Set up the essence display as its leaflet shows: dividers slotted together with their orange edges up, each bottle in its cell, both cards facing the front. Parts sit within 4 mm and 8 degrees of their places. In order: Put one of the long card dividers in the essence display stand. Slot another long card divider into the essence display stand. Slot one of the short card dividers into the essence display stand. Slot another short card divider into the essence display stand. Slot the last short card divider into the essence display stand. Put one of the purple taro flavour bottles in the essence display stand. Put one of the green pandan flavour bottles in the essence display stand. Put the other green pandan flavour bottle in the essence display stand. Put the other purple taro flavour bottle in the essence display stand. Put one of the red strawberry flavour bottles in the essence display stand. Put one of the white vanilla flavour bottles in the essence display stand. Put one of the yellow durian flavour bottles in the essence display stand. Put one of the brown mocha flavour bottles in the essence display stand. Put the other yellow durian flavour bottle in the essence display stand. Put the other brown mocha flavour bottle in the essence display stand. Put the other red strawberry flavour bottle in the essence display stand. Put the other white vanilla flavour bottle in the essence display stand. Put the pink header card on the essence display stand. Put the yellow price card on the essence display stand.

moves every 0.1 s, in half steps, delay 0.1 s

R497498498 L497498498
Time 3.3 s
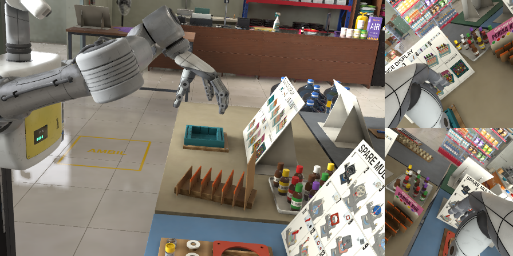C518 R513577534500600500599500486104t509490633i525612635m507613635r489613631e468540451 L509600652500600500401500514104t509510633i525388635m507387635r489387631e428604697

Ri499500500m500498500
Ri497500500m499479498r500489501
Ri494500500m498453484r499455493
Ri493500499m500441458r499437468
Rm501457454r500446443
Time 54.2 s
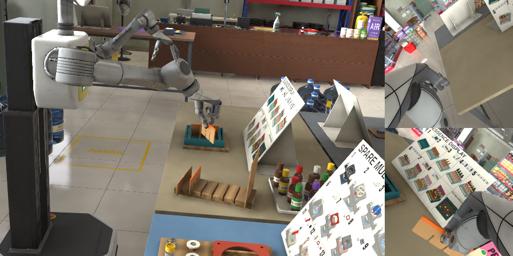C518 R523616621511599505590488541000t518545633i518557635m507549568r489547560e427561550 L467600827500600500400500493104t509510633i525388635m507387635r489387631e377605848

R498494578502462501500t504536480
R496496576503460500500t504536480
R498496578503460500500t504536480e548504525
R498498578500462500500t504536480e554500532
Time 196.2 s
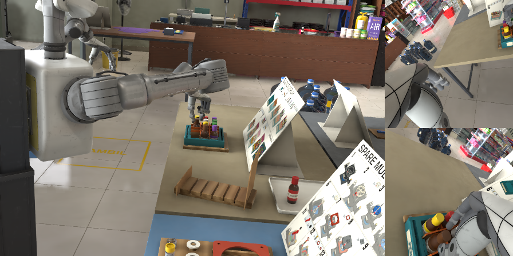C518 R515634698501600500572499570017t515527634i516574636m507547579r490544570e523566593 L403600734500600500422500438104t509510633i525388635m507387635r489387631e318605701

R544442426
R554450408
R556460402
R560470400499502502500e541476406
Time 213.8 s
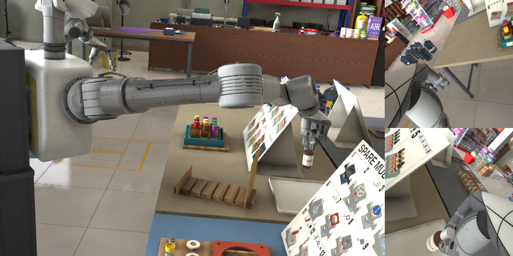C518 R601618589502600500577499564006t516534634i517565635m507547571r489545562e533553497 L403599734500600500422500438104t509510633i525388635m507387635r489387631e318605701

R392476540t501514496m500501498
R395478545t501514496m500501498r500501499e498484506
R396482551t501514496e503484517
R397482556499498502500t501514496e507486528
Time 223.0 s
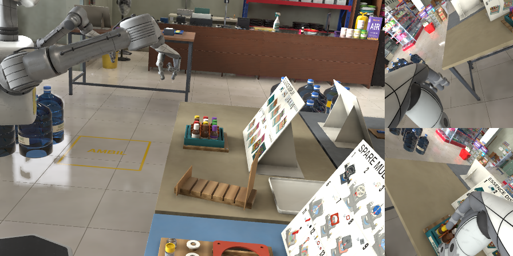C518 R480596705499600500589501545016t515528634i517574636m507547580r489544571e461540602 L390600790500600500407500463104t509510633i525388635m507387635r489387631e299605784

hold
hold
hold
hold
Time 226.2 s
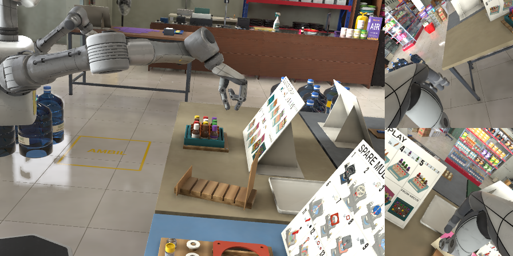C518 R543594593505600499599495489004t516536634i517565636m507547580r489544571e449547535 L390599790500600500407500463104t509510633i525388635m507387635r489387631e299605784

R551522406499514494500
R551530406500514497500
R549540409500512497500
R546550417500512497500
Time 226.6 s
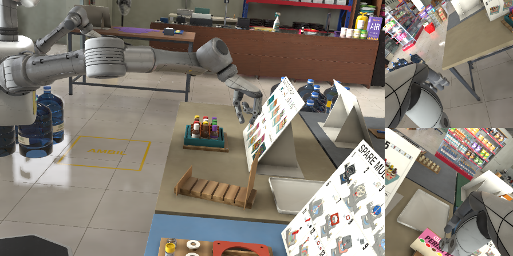C518 R554600574506600499598493480004t516536634i517565636m507547580r489544571e449551533 L390599790500600500407500463104t509510633i525388635m507387635r489387631e299605784

R535558434500510497500
R525564456500508497500
R512556477500506497500e509522504
R504544491500504497500e506514505
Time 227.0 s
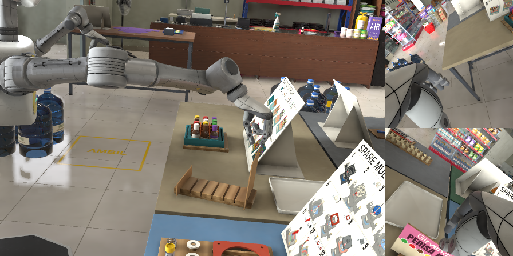C518 R560613564507600498596493474004t516536634i517565636m507547580r489544571e450557532 L390599790500600500407500463104t509510633i525388635m507387635r489387631e299605784

R500524497
hold
hold
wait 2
R497498500
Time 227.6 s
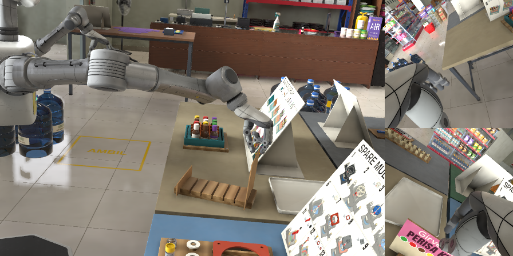C518 R560616564508600498596492473004t516536634i517565636m507547580r489544571e451558532 L390599790500600500407500463104t509510633i525388635m507387635r489387631e299605784

R496498502
hold
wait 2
R497510500
R496522499
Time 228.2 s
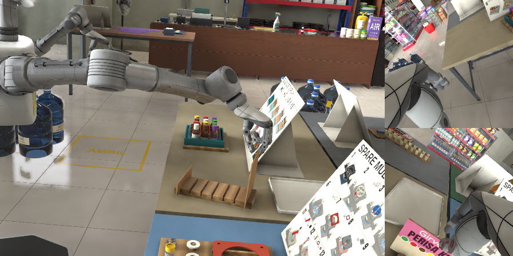C518 R560616564508600498596492473004t516536634i517565636m507547580r489544571e451558532 L390599790500600500407500463104t509510633i525388635m507387635r489387631e299605784

R496530499
R496528499t500502500i500497500
R496528499t501505500i500494500
R496524499
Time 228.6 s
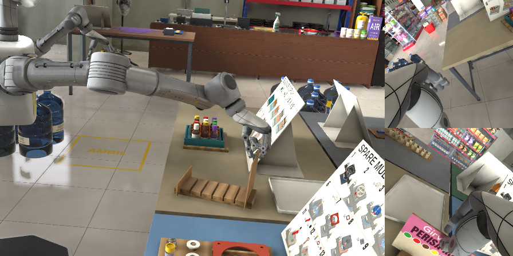C518 R560622564508600498596492473002t516537634i517564636m507547580r489544571e451561532 L390599790500600500407500463104t509510633i525388635m507387635r489387631e299605784

R497514500t501505500i501493500
Rt501504500i501494499
R498498499t501504500
Rt500507498i501491497m500500499
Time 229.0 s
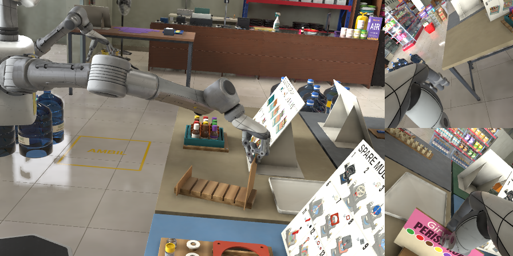C518 R559625564508600498596492473000t517541635i518558636m507547580r489544571e451561532 L390599790500600500407500463104t509510633i525388635m507387635r489387631e299605784

Rt502522490i504477489m500500497r500500497
R498496499t504535481i507464479m500500496
R498486499t505538479i508462477r500500497
R498476499t505537479m500500497r500500497
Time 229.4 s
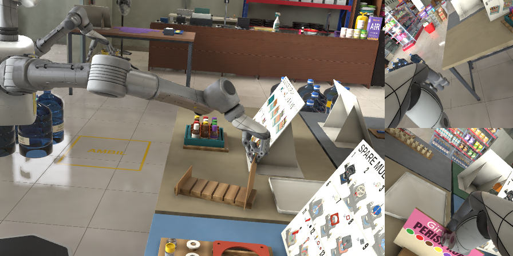C518 R560624564508600498596492473000t517543634i518556635m507547577r489544569e451561532 L390599790500600500407500463104t509510633i525388635m507387635r489387631e298605784

R498468499t505537480m500500497r500500497
R498464499t505536480i508462477m500500497r500500497
R500464500t505536480m500500497r500500497
R500470500t505536480m500500497r500501497
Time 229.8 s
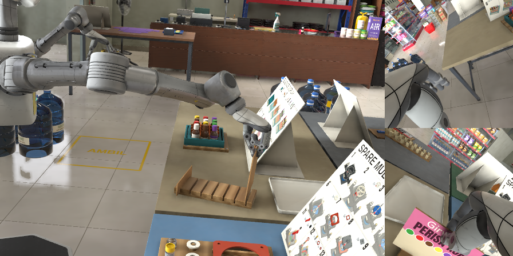C518 R560617564508600498596492473000t518544634i518556636m507547573r489544565e451559532 L390599790500600500407500463104t509510633i525388635m507387635r489387631e298605784

R498482499t504536480m500500497r500501497
Rt504536480m500500497r500501497
R498498499t504536480m500500497r500501498
Rt504536480m500501498
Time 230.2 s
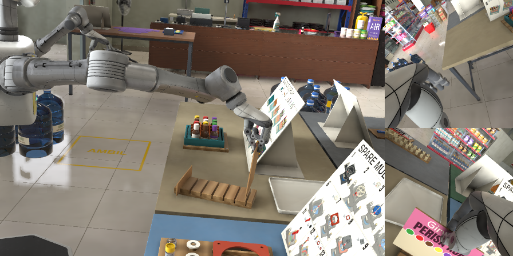C518 R560615564508600498596492473000t518544634i518556636m507547569r489545561e450558532 L390599790500600500407500463104t509510633i525388635m507387635r489387631e298605784

R497496500t504536480m500501498r499502499
R497480508t504536480m500501499
R495462521t504536480e503484512
R490450547501498498500t504536480i508462476e507478520
R485450571500496497500t504536480e513480527
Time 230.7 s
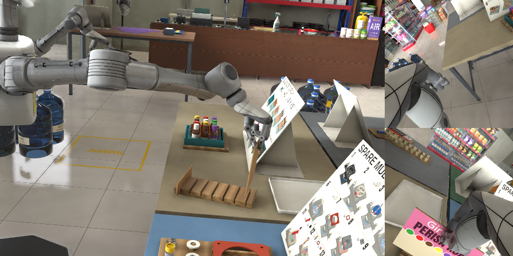C518 R559611567508600498596492473000t518544634i518556636m507548568r488547560e451555533 L390599790500600500407500463104t509510633i525388635m507387635r489387631e299605784

R484458593498494499500t504536480e517482537
R484466600500494500500t505536480
R482474606500494500500t505536480
R481478605t505536480
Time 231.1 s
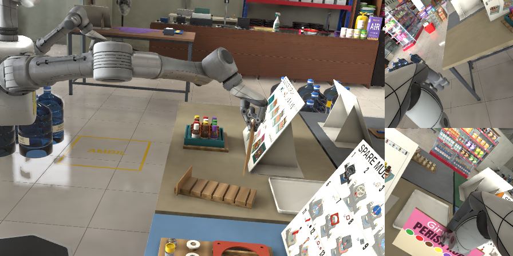C518 R557603586509600498597491477000t517544634i518556635m507548568r488547560e454552541 L390600790500600500407500463104t509510633i525388635m507387635r489387631e299605784

R481482605500494497500t505536480
R482484606500492497500t505536480e525492558
R481488607501492498500t505536480e525488565
R481492607500494500500t505536480
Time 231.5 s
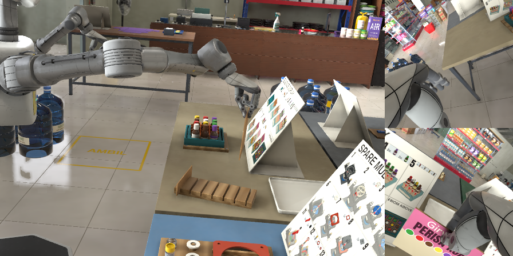C518 R554600608511599498598489481000t517544634i518556635m507548568r488547560e459550552 L390599790500600500407500463104t509510633i525388635m507387635r489387631e298605784

R482494606500494500500t505536480
R482494606501492498500t505536480
R482496606501492498500t505536480
R481498607500492497500t505536480e517502579
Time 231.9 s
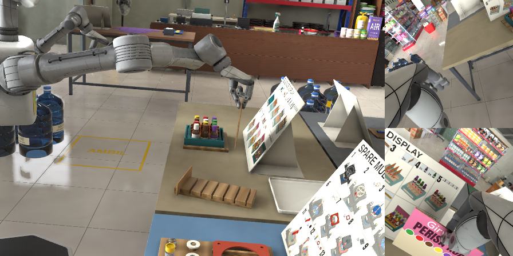C518 R551599630511599499598489486000t517544634i518556635m507548568r488547560e463551565 L390600790500600500407500463104t509510633i525388635m507387635r489387631e299605784

R481502607500494497500t505536480e515502585
R481504605501494498500t505536480e512506585
R481506605501494498500t505536480e509512586
R482508606501494498500t505536480e504512590
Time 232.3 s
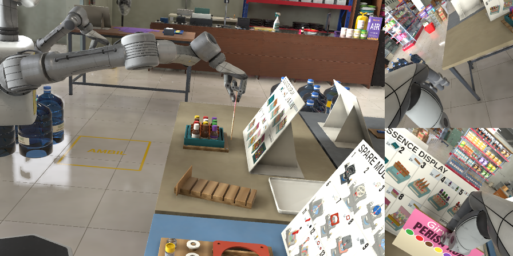C518 R547600653512599499599488490000t517544634i518556635m507548568r488547560e466551582 L390600790500600500407500463104t509510633i525388635m507387635r489387631e299605784

R482512606500494497500t505536480e500516592
R482516603500494497500t505536480e498520595
R482520603502494497500t505536480e495526595
R483526599502494497500t505536480e491530595
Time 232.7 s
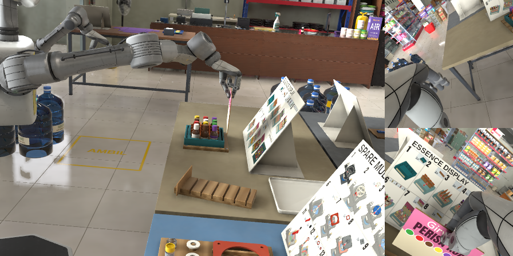C518 R544602675513599499599487494000t517544634i518556635m507548568r488547560e466554601 L390600790500600500407500463104t509510633i525388635m507387635r489387631e298605784

R485534585t505536480e486532587
R488540568501496498500t505536480
R492540539t505536480
R495536516t505536480
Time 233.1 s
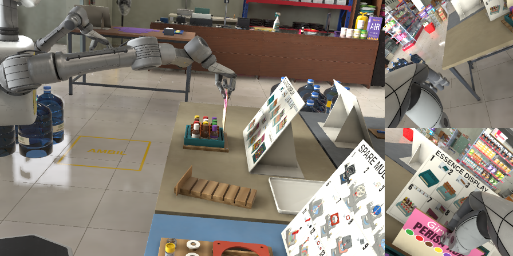C518 R542610693514599500599486497000t517544634i518556635m507548568r488547560e464560614 L390600790500600500407500463104t509510633i525388635m507387635r489387631e299605784

R498520503t505536480
Rt505536480
Rt505536480
Rt505536480
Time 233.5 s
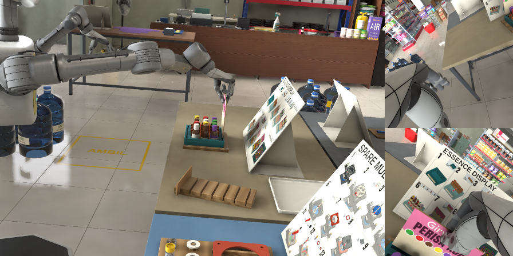C518 R542614694514599500599486497000t517544634i518556635m507548568r488547560e464562615 L390600790500600500407500463104t509510633i525388635m507387635r489387631e299605784

Rt505536480
Rt505536480
R499498494t505536480
R499498492t505536480
Rt505536480
Rt505536480
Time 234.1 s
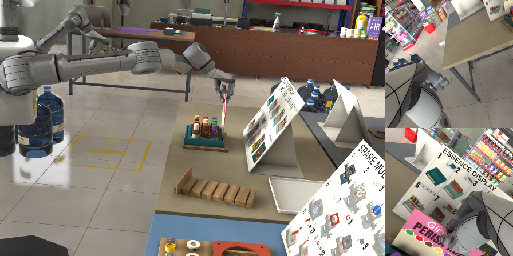C518 R542614693514599501599486497000t517544634i518556635m507548568r488547560e464562614 L390600790500600500407500463104t509510633i525388635m507387635r489387631e299605784

Rt505536480
Rt505536480
R497504498498500499500t505536480
R496512499t505536480
R496520499498502499500t505536480
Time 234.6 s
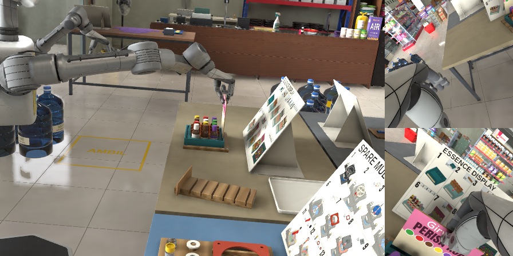C518 R542615694515599500599485498000t517544634i518556635m507548568r488547560e464563615 L390600790500600500407500463104t509510633i525388635m507387635r489387631e299605784

R497524498t505536480
R498526496t505536480
R498530496t505536480
R498526496t505536480
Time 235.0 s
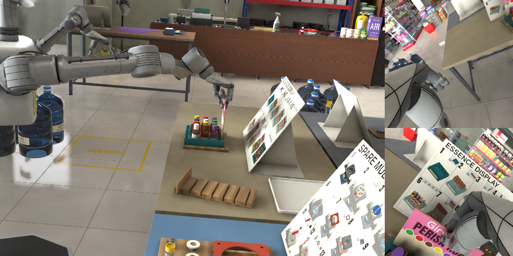C518 R541621694515599499599485497000t517544634i518556635m507548568r488547560e464566615 L390600790500600500407500463104t509510633i525388635m507387635r489387631e299605784

R498514499t505536480
R498500499t505536480
Rt505536480
Rt505536480
Rt505536480
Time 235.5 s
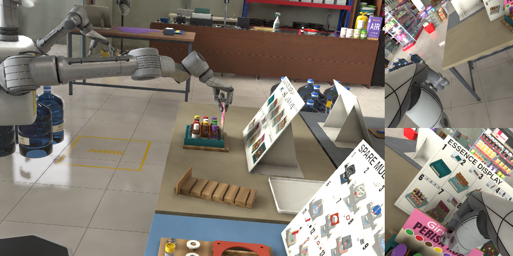C518 R541623694515599499599485497000t517543634i518556636m507548568r488547560e465568615 L390600790500600500407500463104t509510633i525388635m507387635r489387631e299605784

Rt504528486i506470484
Rt501510497i502489496
Rt500499500i500501500
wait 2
Rt500500499i500500499
Rt500498499i500502499
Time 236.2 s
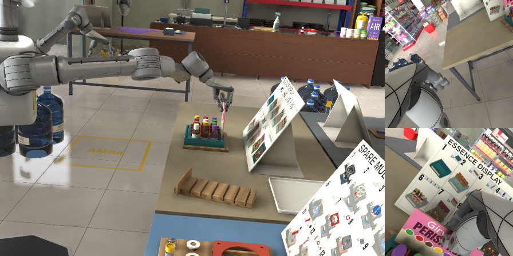C518 R541623694515599499599485497000t517541634i518558636m507548568r488547560e465568615 L390600790500600500407500463104t509510633i525388635m507387635r489387631e299605784

Rt499494500i499507499m500499503r500499503
Rt499493501i499509500m500500505r501497507
Rt499495501i499506501m500499508r501497507
R498496496t500499501i499502501r501498507
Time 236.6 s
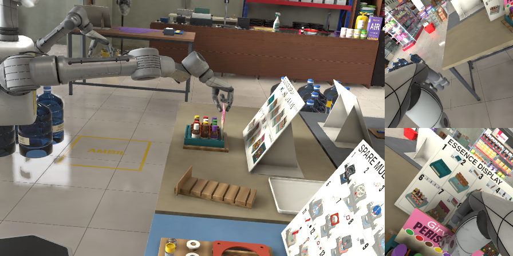C518 R541623694515599499599485497006t516535634i517566635m507548573r489544566e465568615 L390600790500600500407500463104t509510633i525388635m507387635r489387631e299605784

R498482496t500501500m500501504
R498464496m500500502r500500503
R495450484i500499500m500500502e499468492
R489448467500502500500m500500502
